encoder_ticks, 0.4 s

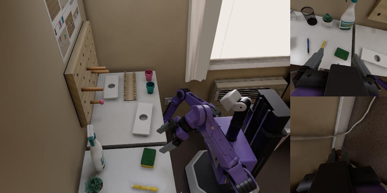R joints 100 59 10 88 41 50 25, 355 -621 128, 0 -58 -81, -38 75 -54, 18. L joints 159 27 76 63 -29 -119 75, 491 185 953, 71 0 -71, 0 -100 0, 94. Torso joints 194. Base. Camera 586 750 1723, -4 -74 -67, -100 6 -2
3185,2722,2166,3045,2512,2620,2330,18,3855,2350,2908,2760,1717,690,2901,94,194,0,0,2048

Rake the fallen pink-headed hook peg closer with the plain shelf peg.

3199,2657,2122,3039,2518,2657,2238,0,3855,2350,2908,2760,1717,690,2901,94,194,0,0,2048
